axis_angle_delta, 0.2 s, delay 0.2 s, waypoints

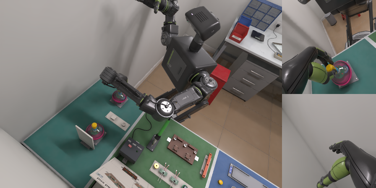R 341 -98 568, 71 70 5, 62 -65 43, 96, tips 15 -12 123, 21 106 124, 4 106 125, -13 107 122, -28 104 102. L 456 20 122, 0 0 -100, 79 62 0, 15, tips 24 -32 123, 25 -63 125, 5 -63 124, -10 -43 56, -22 -42 51. Base. Camera 682 552 856, -36 -50 -79, -91 36 19

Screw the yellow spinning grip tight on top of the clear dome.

right position: -0.1 0.0 0.0; rotation: -0.98 0.20 -0.04 0.1; thumb: 0.0 0.0 0.0
left position: 0.0 0.0 -0.1; rotation: -0.39 0.85 -0.36 0.2; gripper: 5.3; thumb: -0.8 2.2 0.1; index: -0.1 -1.7 0.0; middle: 0.1 -1.8 0.1; ring: 0.0 0.2 0.6; little: 0.1 0.3 0.4
base: 0.0 0.0 0.0
